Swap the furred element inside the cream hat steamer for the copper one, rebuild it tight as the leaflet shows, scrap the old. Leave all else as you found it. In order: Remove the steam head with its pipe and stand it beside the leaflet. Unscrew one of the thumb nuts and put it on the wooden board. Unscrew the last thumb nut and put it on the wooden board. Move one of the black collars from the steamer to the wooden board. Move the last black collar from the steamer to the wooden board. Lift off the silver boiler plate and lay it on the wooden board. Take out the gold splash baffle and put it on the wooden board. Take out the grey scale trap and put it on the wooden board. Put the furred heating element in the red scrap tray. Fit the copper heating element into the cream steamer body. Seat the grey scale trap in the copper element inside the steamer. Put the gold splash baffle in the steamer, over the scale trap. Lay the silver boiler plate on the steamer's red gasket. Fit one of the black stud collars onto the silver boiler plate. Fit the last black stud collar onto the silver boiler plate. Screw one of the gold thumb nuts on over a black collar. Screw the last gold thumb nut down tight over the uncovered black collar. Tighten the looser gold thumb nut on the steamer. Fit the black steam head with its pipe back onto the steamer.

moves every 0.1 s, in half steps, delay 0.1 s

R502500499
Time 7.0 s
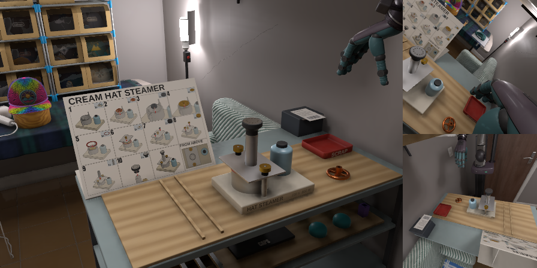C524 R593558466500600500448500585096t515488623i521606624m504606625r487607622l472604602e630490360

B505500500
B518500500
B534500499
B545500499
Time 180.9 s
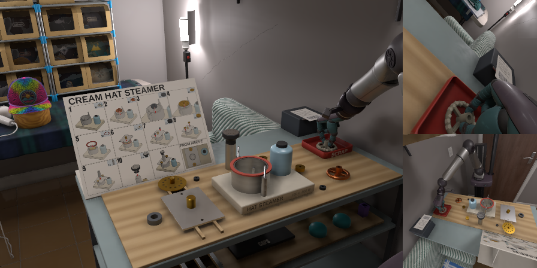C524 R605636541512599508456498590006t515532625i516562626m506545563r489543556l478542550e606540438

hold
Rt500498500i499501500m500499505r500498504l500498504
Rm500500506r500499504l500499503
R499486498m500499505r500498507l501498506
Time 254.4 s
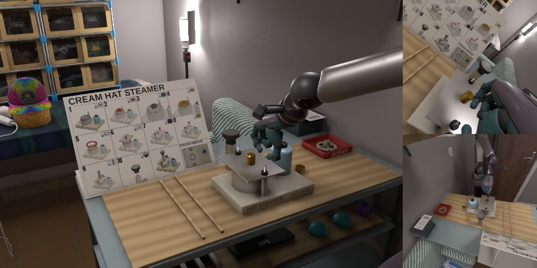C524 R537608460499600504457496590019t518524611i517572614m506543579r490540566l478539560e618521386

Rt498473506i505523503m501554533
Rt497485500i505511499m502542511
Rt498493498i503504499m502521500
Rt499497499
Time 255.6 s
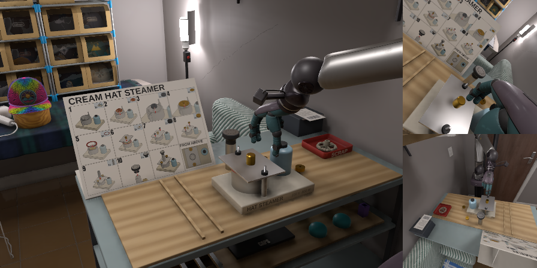C524 R537598462499600504457496590066t515507624i524586625m506589625r490540566l478539560e621522386

R513406577497500499500t500511500i500488500m500488500
R515428600t500508500i500495500m500488500
R517454615t500502500i500495500m500495500
R519484625t500502500m500496500
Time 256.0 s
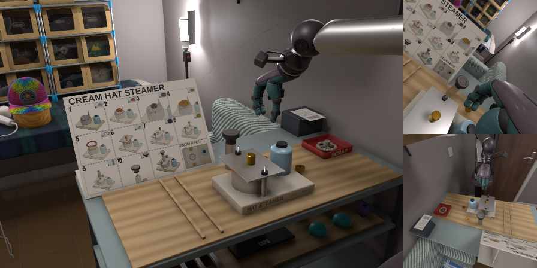C524 R539583475499600502457498590039t515520624i524574625m506574625r490540566l478539560e617521387

R519512627500498500500t500500499m500499500
R520538622t500505499i500497499m500496499r500500498l501500498
R518558614498500501500t500499500i500499500m500499500r501500500l501500500
R517576601t500504500i500498500m500498500r500500499l501500499
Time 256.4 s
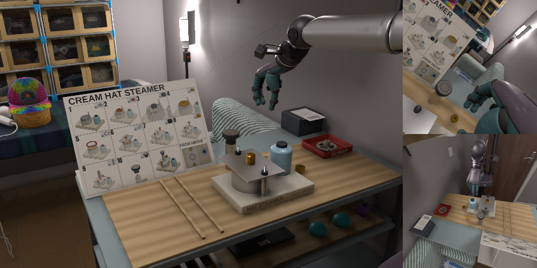C524 R542585497500600501456499590034t515522624i524570625m506571625r490540565l479539559e602523394

R517590591500500500500t500499501i500501501m500501501
R515604576t500501500i500501500r500500501l500500501
R514612564t500499500r500500501e456532565
R511620550500500500500
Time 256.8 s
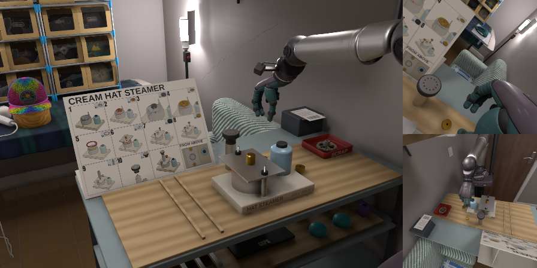C524 R545601512500600500456500590034t515522624i524571625m506572626r490540566l479539559e592528407

R508620538
R507614525
R506602515
R505582507
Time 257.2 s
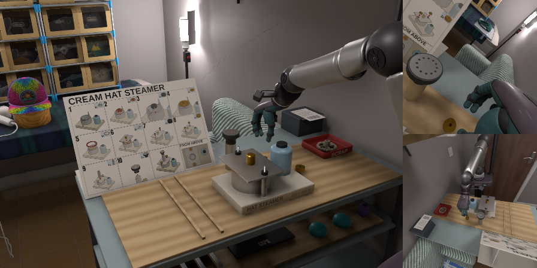C524 R546621519500600500456500590035t515522624i524571625m506572626r490540566l479539560e586533417

R503560503
R503534501
hold
hold
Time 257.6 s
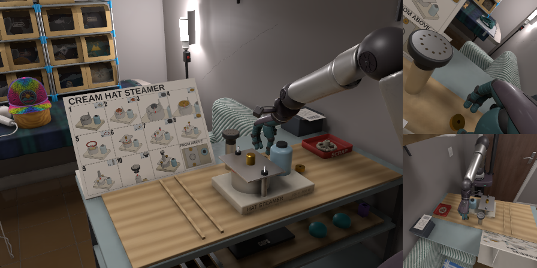C524 R546631519500600500456500590035t515522624i524571625m506572626r490540566l479539560e585536422

hold
R502510499
R502522499
R502532499
R502532499
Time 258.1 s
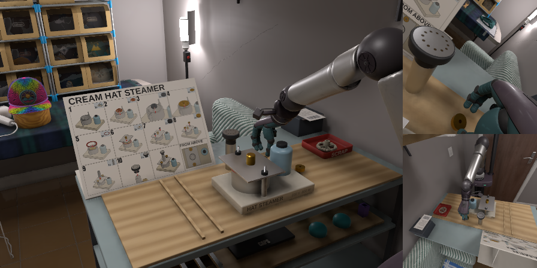C524 R546633519500600500456500590035t515522624i524571625m506572626r490540566l479539560e585537423

R501532497
R501528497
hold
R502508499
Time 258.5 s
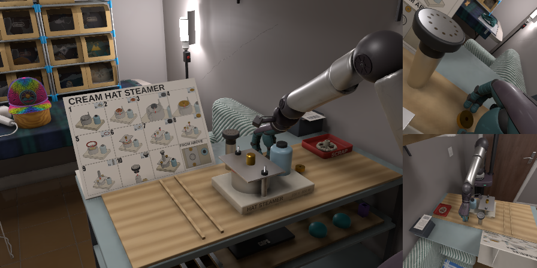C524 R546639519500600500456500590035t515522624i524571625m506572626r490540566l479539560e584538425

hold
hold
hold
Rt500504500i500495500m500494499
hold
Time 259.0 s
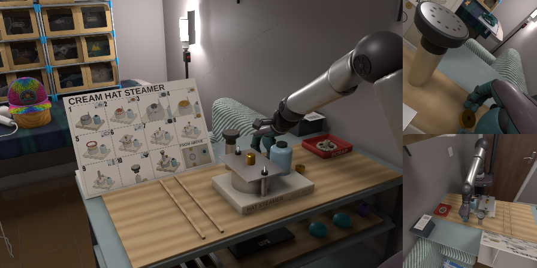C524 R546640519500600500456500590035t515522624i524571625m506572626r490540566l479539560e584539426

Rt500504500i500495500m500495500
Rt500503500i500495500m500496500
Rt500503500i500495500m500501500
Rt500499500i500495500m500501500
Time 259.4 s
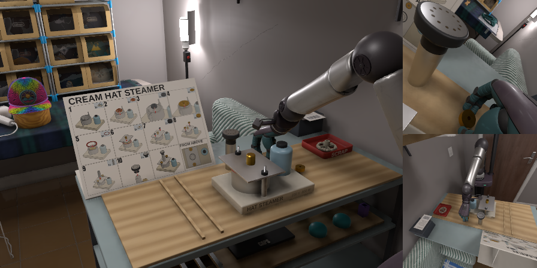C524 R546640519500600500456500590025t515526624i524566625m506566625r490540566l479539560e584539426

Rt500504499i499499499m500497499
Rt501511497i499496498m500493498r500500497l500500498
R504498498i499497499l501500497
R502494499t501508498i500497499m500496499r500500497
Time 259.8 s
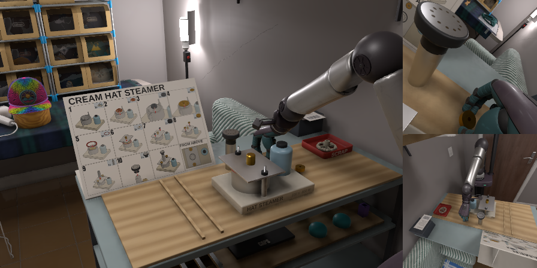C524 R546640519500600500456500590023t515527624i523563625m506565625r490540566l479539559e584539426

R502488499t500509498i499496499m499495498r500500497l501501497
R502476499500496500500t500511498i499495499m499494498r500500497
R502462499498490501500r500500497l500500498
R501438497500476500500t501512497i499494499m500493498r500500497l500500498
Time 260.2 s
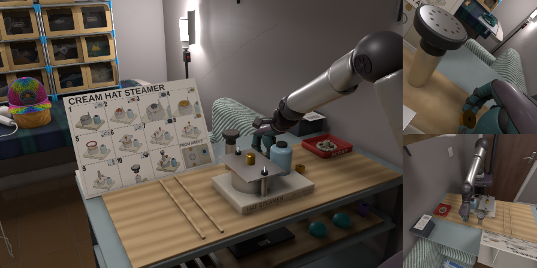C524 R546638519500600500455500589022t515528624i523563625m506565625r490540561l479540555e585538425

R498416494500460500500t501513497i499493498m500492498l500500498
R492398486500444500500t501514496r500501497l500501498
R487388480500434500500t501515496i499493498m500491497l500501498e561480500
R480392469498428501500t501517495i499492497m500490496e548486501
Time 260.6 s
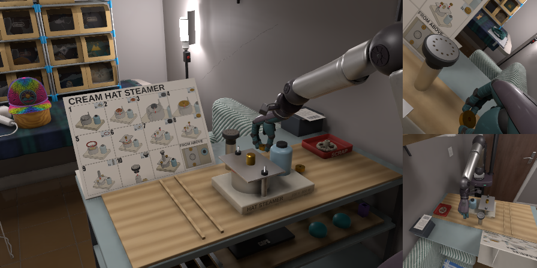C524 R545626518501600500439500579021t515528624i523563625m506565626r490540559l479540553e593535425

R475400463499426503500t501518495r500501499l500501499
R470414456499426503500l500501499
R467424453499426503500r499501499
R465438450500426500500r499501499
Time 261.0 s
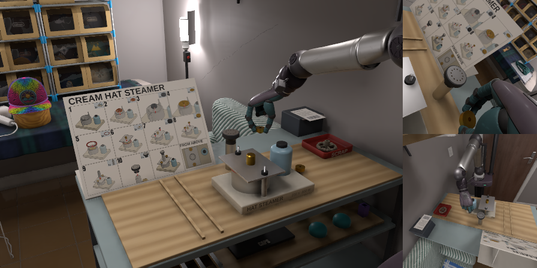C524 R541609513500600500411500547021t515528624i523562625m506564625r490541557l478541552e600532425

R464450446498426501500
R461462445498426501500
R461470445498426501500
R462480447498426501500
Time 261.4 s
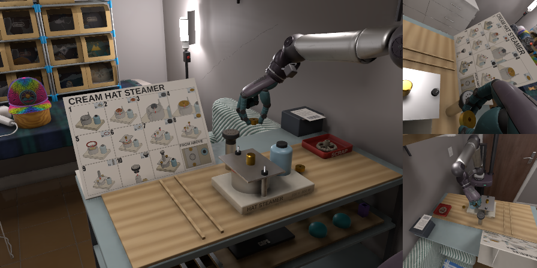C524 R534599503500600500400500499021t515528624i523562625m506564625r490542556l478542551e601535430

R465488448498426501500
R466498451500426500500
R470504454500426500500
R475512461500426500500
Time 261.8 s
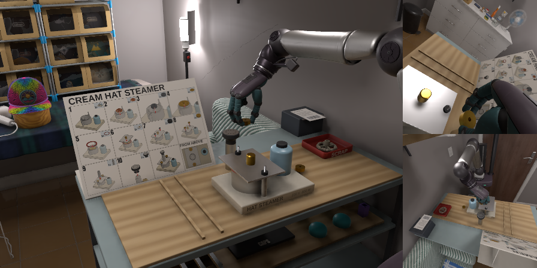C524 R528597496500600500408500461021t515528624i523562625m506564625r490542556l478542551e599539435

R480520467498426501500
R486526478497428499500
R491528484497434499500
R496520491500454500500
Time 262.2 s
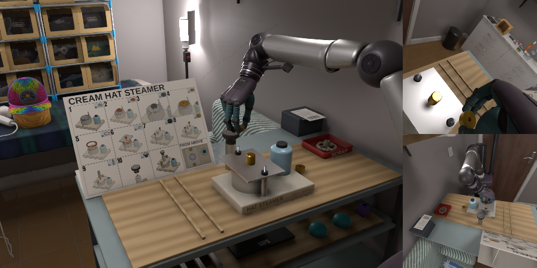C524 R524600490500600500433500425021t515528624i523562625m506564625r490542556l478542551e592547443

R499510494500476500500
hold
hold
hold
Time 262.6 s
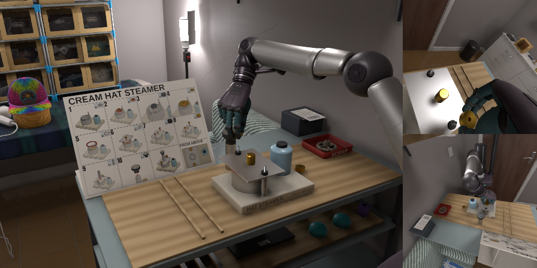C524 R523603489500600500450500413021t515528624i523562625m506564625r490542556l478542551e588552446

hold
R504502498
R506506498
R506510498
R506512498i499493499m499490496r500501499
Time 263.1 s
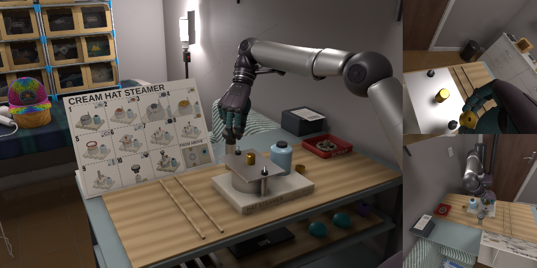C524 R523604489500600500450500413021t515528624i523562625m506564625r490542556l478542551e588552446

R506512498
R506512498
R506512498
R504512498
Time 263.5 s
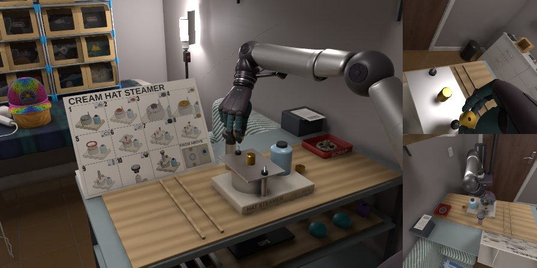C524 R523606489500600500450500413021t515528624i523562626m506564625r490543556l478542551e589552446

R504512498
R504512498
R504510498
R504508498
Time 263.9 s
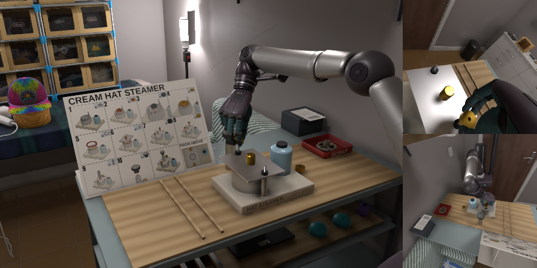C524 R524609488500600500450500414021t515528624i523562626m506564625r490543556l478542551e589552446

R502506499
R502506499
R502506499
R502508499e493502499
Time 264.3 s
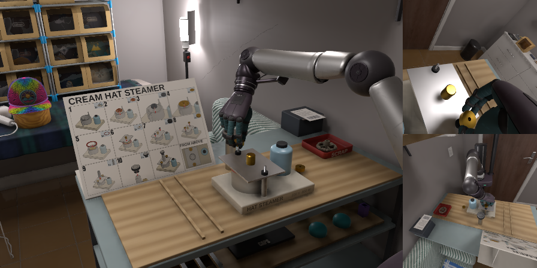C524 R524610489500600500450500414021t515528624i523562626m506564625r490543556l478542551e589552446

R504510498
R504512498
R504512498
R504510498
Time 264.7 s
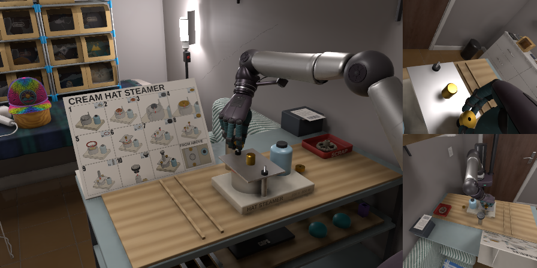C524 R524612488500600500450500414020t515528624i523562626m506564625r490543556l478542551e589552446

R502508499
hold
hold
hold
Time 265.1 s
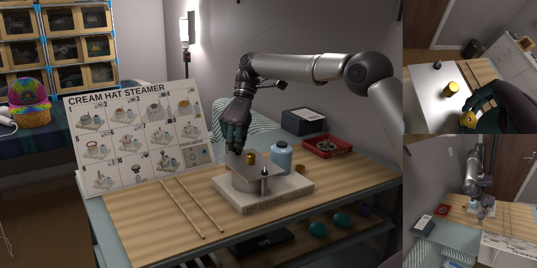C524 R524614488500600500450500414020t515528624i523562626m505564625r490543556l478542551e589552446

R504498498500544500500
R501500497500588500500
R501498497500622500500
R501498497501632502500
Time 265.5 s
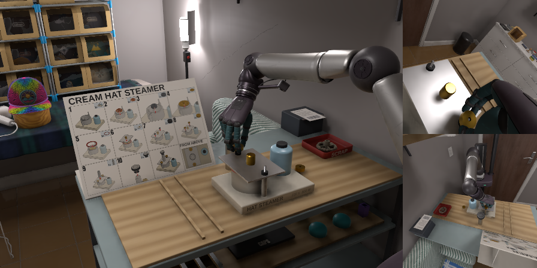C524 R523614488500600500433500426020t515528624i524562626m506564625r490543556l478542551e592547443

R499500498501634502500
R499500498503634501500
R500500500503630501500
R500500500503624501500
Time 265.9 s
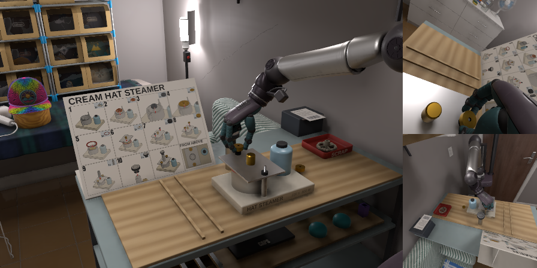C524 R523614488500600500400500494020t515528624i524562626m506564625r490543556l478542551e599533426

R502500499500616500500
R502500499500608500500e457486410
R500500500500600500500
R500500500502598499500
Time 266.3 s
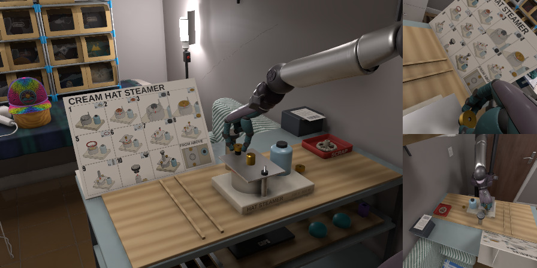C524 R522614488500600499420501560020t514528624i524562626m506565625r490543556l478542551e595528410

R501500502502598499500
R503500501502604499500
R503500501504614498500e381550425
R503498503503626497500
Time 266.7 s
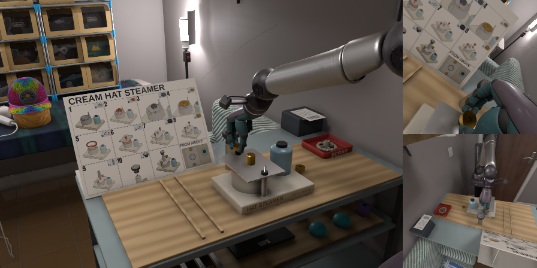C524 R522614489499600498466501594020t515528624i524562626m506565625r490543556l478542551e583530397

R503498503503632497500
R503498503502636499500
R503498503502636499500
R505498502501636497500
